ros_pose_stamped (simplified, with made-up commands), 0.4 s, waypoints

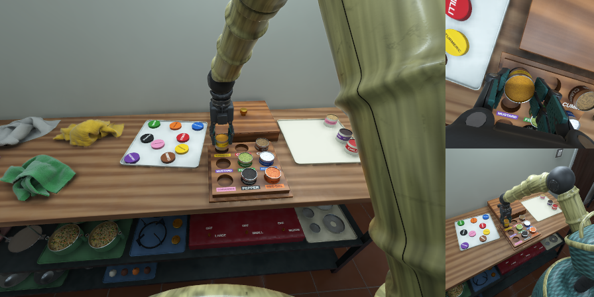R 742 19 906, 0 -1 -100, 9 -100 1, 51. Base. Head 1 41. Camera 135 2 1382, 75 2 -66, 2 -100 0
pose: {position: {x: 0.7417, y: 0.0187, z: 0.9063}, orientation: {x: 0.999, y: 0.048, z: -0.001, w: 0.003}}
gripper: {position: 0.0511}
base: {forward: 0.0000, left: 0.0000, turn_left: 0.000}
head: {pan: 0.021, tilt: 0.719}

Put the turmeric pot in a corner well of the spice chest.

pose: {position: {x: 0.7416, y: 0.0187, z: 0.9009}, orientation: {x: 0.999, y: 0.047, z: 0.000, w: 0.001}}
gripper: {position: 0.0414}
